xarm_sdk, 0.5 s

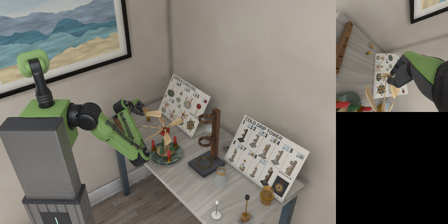R 468 -343 1012, 25 -58 -78, 97 13 21, 0, tips 16 36 124, 17 54 126, 7 44 65, -10 42 57. Base. Camera -1085 -628 2052, 83 7 -55, 6 -100 -4
arm.set_servo_cartesian([467.6, -343.1, 1012.0, 164.7, 36.3, 88.7])
arm.set_gripper_position(0)
arm.move_thumb(15.6, 35.7, 124.2)
arm.move_index(16.5, 53.9, 125.9)
arm.move_middle(6.6, 44.3, 64.6)
arm.move_ring(-9.7, 42.3, 57.2)
base.move(0.0, 0.0, 0.0)

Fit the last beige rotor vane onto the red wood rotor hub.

arm.set_servo_cartesian([432.7, -424.1, 1014.3, 168.3, 36.0, 69.8])
arm.move_thumb(16.7, 42.0, 122.1)
arm.move_index(17.3, 47.0, 123.9)
arm.move_middle(6.6, 45.2, 63.3)
arm.move_ring(-10.7, 43.3, 56.5)
base.move(-0.2, 0.0, 0.0)
